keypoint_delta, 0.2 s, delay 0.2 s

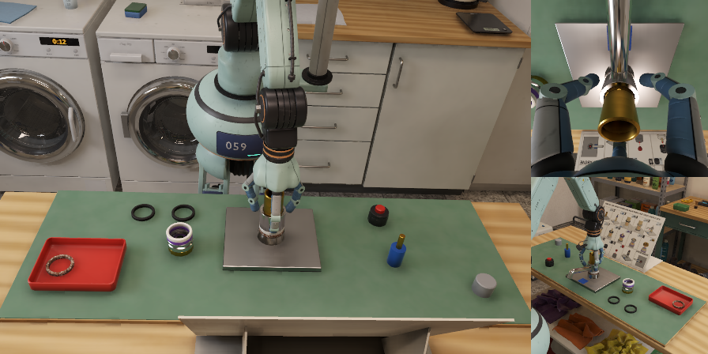R 51 676 744, 0 100 1, 88 1 -48, 66, tips 0 -41 147, 35 20 147, -35 21 147. Base. Camera 764, 3 62 79, 100 -5 0

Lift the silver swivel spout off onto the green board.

R500500500511500494489500506t500507500i493496500m505496500 B500500500
